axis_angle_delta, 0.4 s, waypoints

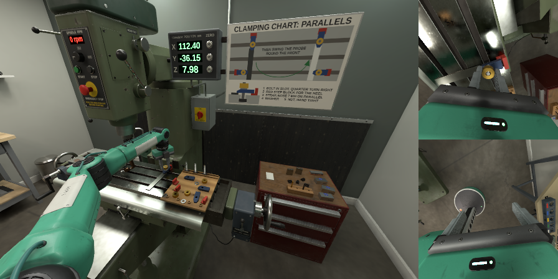R 393 -422 380, 0 0 -100, 0 -100 0, 110. L 638 672 41, 1 0 -100, 96 -29 1, 29. Base. Head 32 24. Camera 133 50 553, 77 48 -41, 53 -85 0

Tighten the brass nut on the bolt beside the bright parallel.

right position: 0.0 0.0 0.0; rotation: 0.48 -0.88 0.00 0.1
left position: -0.1 0.0 0.1; rotation: 0.00 0.00 -1.00 40.7; gripper: 4.4
base: 0.0 0.0 0.0
